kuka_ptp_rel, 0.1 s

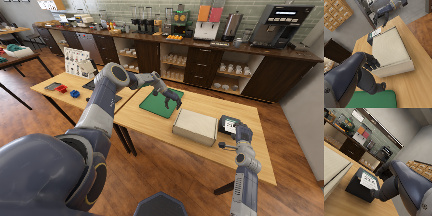R joints -5 7 12 89 17 -18 -18, 617 -232 112, 67 -2 -74, 74 -2 67, 40, tips 15 19 124, 21 74 126, 4 75 125, -12 75 121, -28 77 110. L joints 21 94 -142 36 5 66 88, 627 170 147, -6 -11 -99, -25 96 -9, 49, tips 15 -15 124, 21 -79 125, 4 -79 125, -12 -80 122, -28 -82 109. Torso joints 617. Base. Camera 109 32 680, 65 27 -71, 39 -92 0

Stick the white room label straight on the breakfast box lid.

R: PTP_REL {A1 0.71, A2 0.35, A3 -0.78, A4 -2.65, A5 2.02, A6 2.19, A7 -2.09}
R: GRIP(37.9)
R: SET_thumb({thumb_x -0.1, thumb_y 1.3, thumb_z 0.1})
R: SET_index({index_x 0.0, index_y -2.9, index_z 0.0})
R: SET_middle({middle_x 0.0, middle_y -2.2, middle_z -0.5})
R: SET_ring({ring_x 0.0, ring_y -1.5, ring_z -0.3})
L: PTP_REL {A1 -0.07, A2 -0.08, A3 -0.01, A4 -0.18, A5 0.00, A6 0.08, A7 0.02}
L: GRIP(47.0)
L: SET_thumb({thumb_x -0.1, thumb_y -2.6, thumb_z -0.1})
L: SET_index({index_x 0.0, index_y 2.2, index_z -0.7})
L: SET_middle({middle_x 0.0, middle_y 1.5, middle_z 0.5})
L: SET_ring({ring_x 0.0, ring_y 1.8, ring_z 0.0})
L: SET_little({little_x 0.0, little_y 3.8, little_z 0.0})
